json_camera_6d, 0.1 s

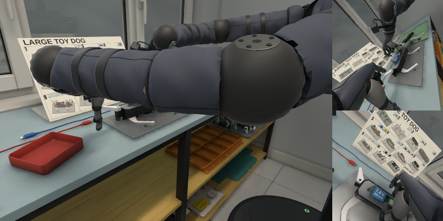R -93 -58 738, -1 93 37, -74 -26 62, 27, tips 16 17 106, 16 76 108, 6 44 74, -10 40 66, -21 39 60. L -166 -3 560, 0 73 69, -6 69 -72, 71, tips 16 12 123, 16 -104 124, 6 -43 74, -10 -40 66, -21 -39 59. Base. Camera 1024, 2 -93 -37
{"right": {"position": [-0.093, -0.058, 0.738], "rotation": [-0.674, 0.265, -0.690, -0.739, -0.259, 0.622], "gripper": 0.027, "thumb": [0.016, 0.017, 0.106], "index": [0.016, 0.076, 0.108], "middle": [0.006, 0.044, 0.074], "ring": [-0.010, 0.040, 0.066], "little": [-0.021, 0.039, 0.060]}, "left": {"position": [-0.166, -0.003, 0.560], "rotation": [0.998, 0.035, -0.044, -0.056, 0.688, -0.724], "gripper": 0.071, "thumb": [0.016, 0.012, 0.123], "index": [0.016, -0.104, 0.124], "middle": [0.006, -0.043, 0.074], "ring": [-0.010, -0.040, 0.066], "little": [-0.021, -0.039, 0.059]}, "base": [0.000, 0.000, 0.000]}

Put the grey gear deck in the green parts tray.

{"right": {"position": [-0.092, -0.036, 0.747], "rotation": [-0.673, 0.264, -0.691, -0.739, -0.259, 0.622], "gripper": 0.027, "thumb": [0.016, 0.018, 0.107], "index": [0.016, 0.076, 0.108], "middle": [0.006, 0.044, 0.075], "ring": [-0.010, 0.041, 0.066], "little": [-0.021, 0.039, 0.060]}, "left": {"position": [-0.166, -0.002, 0.560], "rotation": [0.998, 0.035, -0.044, -0.056, 0.688, -0.724], "gripper": 0.071, "thumb": [0.015, 0.013, 0.123], "index": [0.015, -0.106, 0.124], "middle": [0.007, -0.043, 0.074], "ring": [-0.010, -0.040, 0.066], "little": [-0.021, -0.039, 0.059]}, "base": [0.000, 0.000, 0.000]}
